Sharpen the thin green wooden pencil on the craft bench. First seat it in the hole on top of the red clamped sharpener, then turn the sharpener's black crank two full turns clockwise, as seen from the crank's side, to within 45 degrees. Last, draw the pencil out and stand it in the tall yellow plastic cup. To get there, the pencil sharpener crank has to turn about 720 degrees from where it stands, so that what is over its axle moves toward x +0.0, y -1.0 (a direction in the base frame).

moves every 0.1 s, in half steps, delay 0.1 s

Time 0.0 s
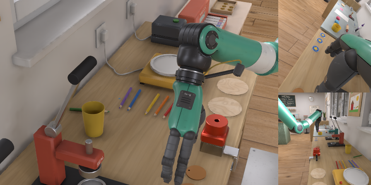C533 R529661429500600500464500407119t521486652i530630654m506630655

hold
R497500506
R493504517500502500500
R487508536500506500500
R480512558502510499500
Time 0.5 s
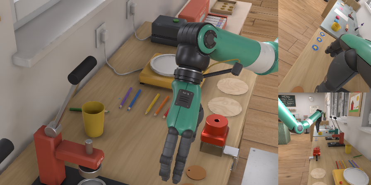C533 R528662433500600500462500408119t521486652i530630654m506630655

R472516577502512499500
R468520591502514499500
R466518596502516499500
R467516598502518499500
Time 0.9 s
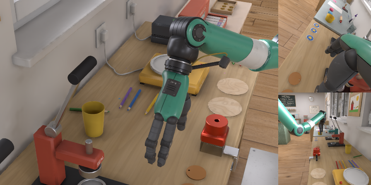C533 R522665450501600501453501411119t521486652i530630654m506630655

R468514600502518499500
R468512600504518498500
R470510599504518498500
R470508599504520500500
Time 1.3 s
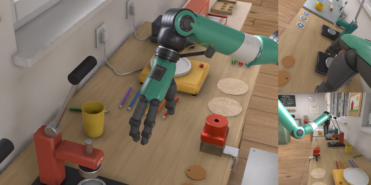C533 R515668472502600502442502419119t521486652i530630654m506630655

R471508601504520500500
R471508601504522498500
R473506600504524498500
R474506599504524498500
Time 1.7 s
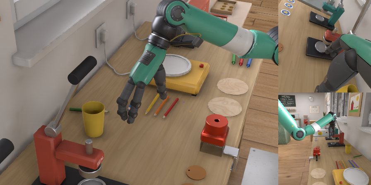C533 R508670497504600503428505431119t521486652i530630654m506630655

R474508601504526500500
R472508602504528500500
R473510600504528498500
R472516598504530498500
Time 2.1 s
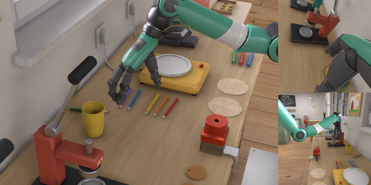C533 R502672520506600504415507448119t521486652i530630654m506630655

R472524593504534500500
R471530587506536499500
R470540576505536497500
R466552565506536499500
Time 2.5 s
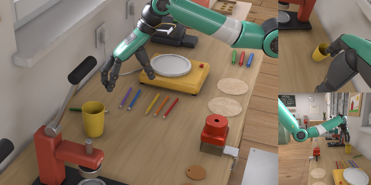C533 R496678538509600505405510469119t521486652i530630654m506630655

R462564553506534499500
R461576543504534500500
R462578531504532500500
R464572518505526502500
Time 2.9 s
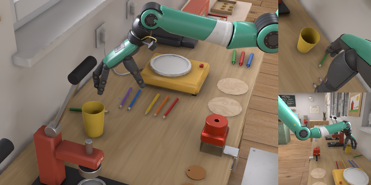C533 R488693549512599505401512496119t521486652i530630654m506630655

R471556508504518503500
R483538502501512502500
R491520500501506502500
hold
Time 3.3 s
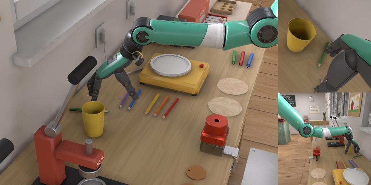C533 R483704552513599505401513509119t521486652i530630654m506630655

hold
R499500498
hold
hold
R499502498
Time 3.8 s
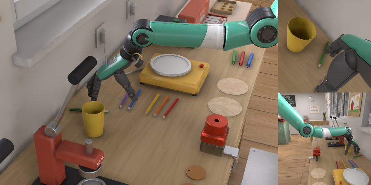C533 R483704552513599505401512509119t521486652i530630654m506630655

R496506500501500502500
R489512501
R484520499501500502500
R482526500499498503500
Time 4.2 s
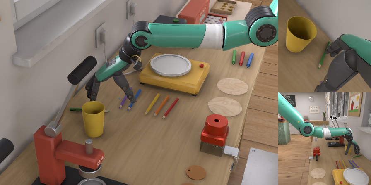C533 R480707552512599505401511509119t521486652i530630654m506630655

R484528499499498503500
R487524500
R493522499501500502500
R496516502
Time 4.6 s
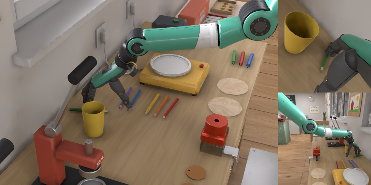C533 R478713552511599505401510508119t521486652i530630654m506630655

R500514500
R500510500
R500506500
R500506500500500500500
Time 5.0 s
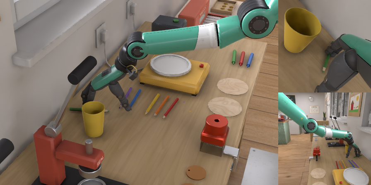C533 R477715552510599505401509508119t521486652i530630654m506629654

hold
Rm500502500
hold
Rm500503500
R504504500
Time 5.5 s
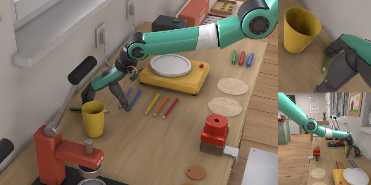C533 R477715552509599506401508509119t521486652i530630654m506629654

R508504498m500504500
R513504495501500497500
R519504493503500496500
R522504491504500498500
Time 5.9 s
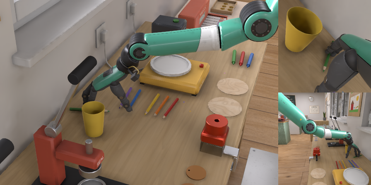C533 R479715551509599506401508509119t521486652i530630654m505634654

R526504489504500498500m501498501
R529504487503502496500m501497501
R529504487503504496500
R527504486501504497500m501496501
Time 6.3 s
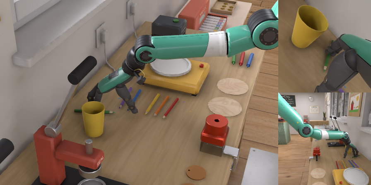C533 R484715549509599509401508510119t521486652i530630654m506634654

R523504488501504497500m501495501
R518504491501504497500
R514504493m501495500
hold
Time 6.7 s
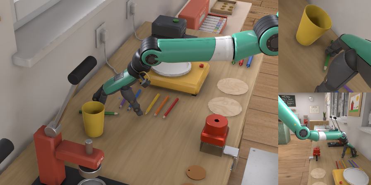C533 R488715547509599510401508513119t521486652i530630654m506632655

Rm501496500
hold
hold
R509502495498502496500
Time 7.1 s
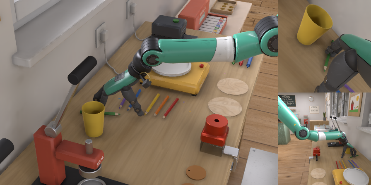C533 R488715546509599510401508513119t521486652i530630654m506630654

R516502492499506498500
R526504484499508498500m501498501
R535504477501510497500i499500500
R543504471501514497500m500499501
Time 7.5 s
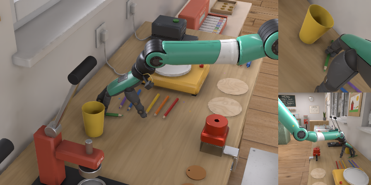C533 R492715544510599509402508517119t521486652i530630653m506629654

R550504465499516498500
R551504463498518496500
R550504461500518496500
R550504461500516496500
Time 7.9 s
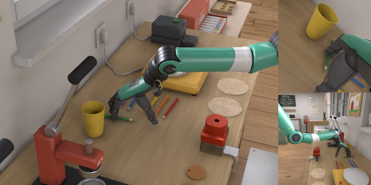C533 R503715535511599507405508531119t521486652i530630653m506630655

R550504461498516496500
R549504459498518496500m501499500
R548504457500518496500i500499500
R546504458501516497500
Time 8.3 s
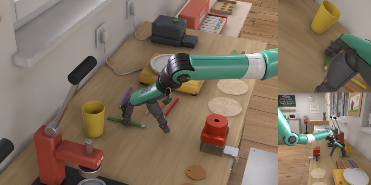C533 R512715528511599506409508542119t521486652i530630653m506630655

R543504457499516498500
R543502457498516496500
R541502461498516496500
R536502466498512496500
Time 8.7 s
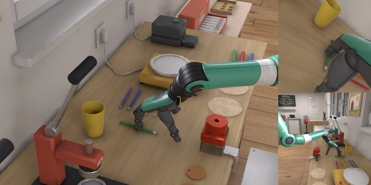C533 R521715518512599505415508552119t521486652i530629653m506630654

R533502472498508496500
R527502477
R519500484
R512490492
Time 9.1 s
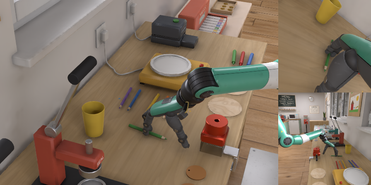C533 R527715513512599504418508556119t521486652i530629653m506630654

R505480497
R497470499
R494466501m499501500
R495470503i500501500
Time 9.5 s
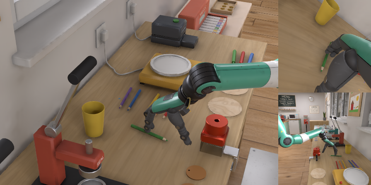C533 R527709512513599503418509556119t521486652i530629653m506629655

R496480502
hold
Ri500499500
R500498500
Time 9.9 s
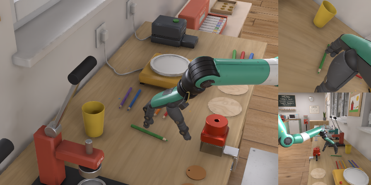C533 R527707512514599503418510556119t521486652i530630653m506630655

hold
hold
Ri499500500m500492500
Ri496500500m500464494
Ri493500500m501436469
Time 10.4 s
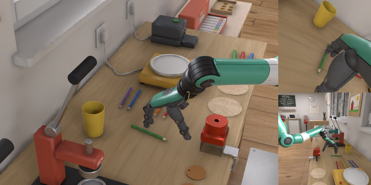C533 R527706512514599503418510556119t521486652i529630653m506624655

Ri493500500m503439450
Rm504465449
hold
hold
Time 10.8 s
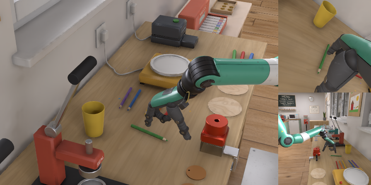C533 R527706512514599503418510556086t521486652i522629653m508557606

Rm500499496
hold
Ri500497501
R498500501t500506501i500487502
R496500502500496500500t500511501i500482502
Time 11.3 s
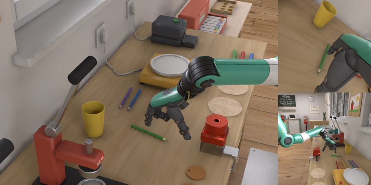C533 R527706512514599503418510556084t521486652i521628653m509554593

R493500504500488500500t500512501i500485501
R490500507498482501500t500513500i500488500
R488498511498478501500t500512500i500488494
R487498514499474503500t500512500i501489489
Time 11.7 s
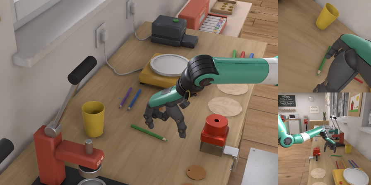C533 R525706513513599504414510549061t522500653i522609655m509554593

R484498513497472504500t500511495i503489482
R483496515496470502500t501512487i503490486
R481492515496470502500t502510484i502490492
R481492515496472502500t502507486i501491498
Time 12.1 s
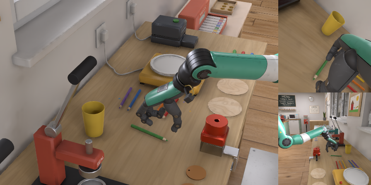C533 R522706516511599505405509530036t522516648i524592637m509554593

R481494516496472502500t501509492i501495500
R481494516496470502500t500511496i500497500
R481492515496470502500t500504500i500499500
R481492515496472502500t500501500i501494498m500500498
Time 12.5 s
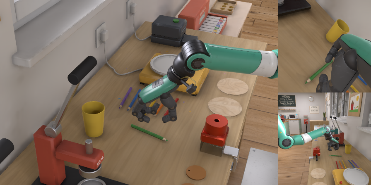C533 R517704520509600505400508504019t524530634i526584635m509554593

R481494516499472503500t500500499i500499500m500500499
R483494515498472501500t500504499
R482494514496472502500t501507497i501496499m500500499
R482494514496470502500t501512496i502489496m500500496
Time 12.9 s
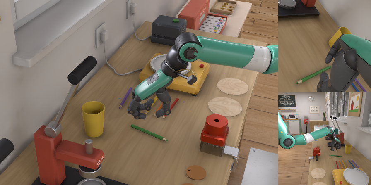C533 R512703523506600505402507482016t524532633i526582635m509554592

R483496515496470502500t500501500i500500501m500500501
R482498514496472502500i499506502
R486502512496472502500
R486502512498472501500
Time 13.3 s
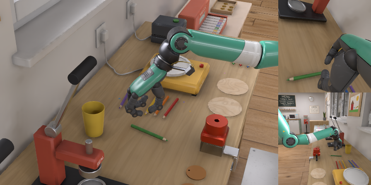C533 R509702526504600504408505460012t524535632i526581635m509554592

R486504512498472501500
R489506510496470502500
R489510510496470502500
R490512507496472502500
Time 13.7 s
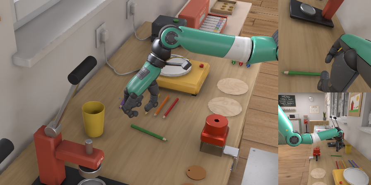C533 R506703529502600503418504443014t524534633i526582635m509554593

R492516506498472501500
R494518505498470501500
R496520505498472501500
R497520504498478501500
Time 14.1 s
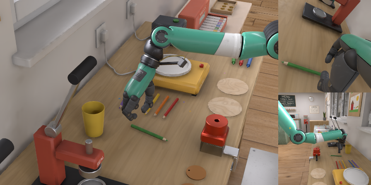C533 R504707530501600502433502426014t524534633i526582635m509554593

R499516503498482501500
R500512500498488501500
R498504501
R500502500499498498500
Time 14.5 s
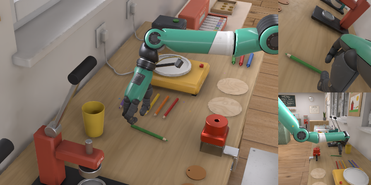C533 R504711530500600500445500417014t524534633i526582635m509554593

R500500500
R500500500500500500500
hold
R500502500t500501500i500499500
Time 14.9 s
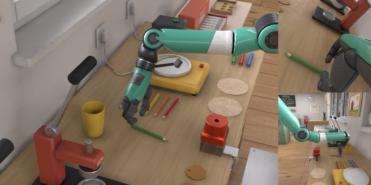C533 R504711530500600500445500416014t524534633i526582635m509554593

R500508500t500504499i500496499m500500498
R500518500t500502500i500498500m500501500
R497528499t501505499i501495499m500500497
R497532499t500499501i500501501m500500501
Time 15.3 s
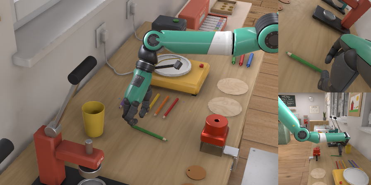C533 R504713530500600500445500416010t524537632i526580635m509554592

R497534499
R500530500
R502522499
R500512500
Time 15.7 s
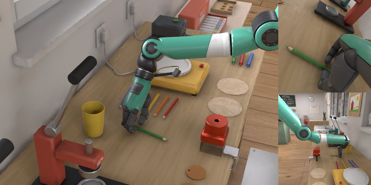C533 R503720530500600500445500416011t524536633i526580635m509554593

R500508500
R501508502
hold
Ri499502501
hold
Ri499502502
R503506501
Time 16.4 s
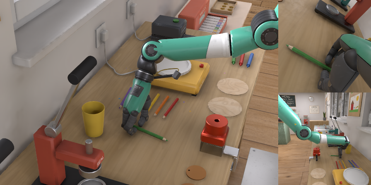C533 R503721530500600500445500416011t524536633i526580634m509554593

R503504501
Rt500504500i500497501
R502504499t500505500i500496501
hold
R503504501t500503500i501496501
Ri501496501
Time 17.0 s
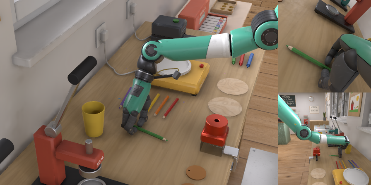C533 R503721530500600500445500416005t524540633i526577635m509554593

Rt500502500i501496501
Rt500503500i500496501
Rt500504500i500496501
Rt500504500i500496501
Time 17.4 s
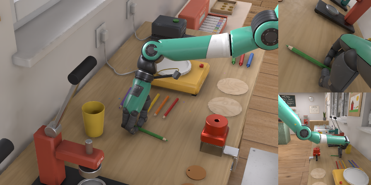C533 R503721530500600500445500417000t524543633i527571635m509554593

Rt500499500i499500500
Rt500501499i500499499m500500499
Rt500502498i500498499m500500496
Rt500503498i500497499
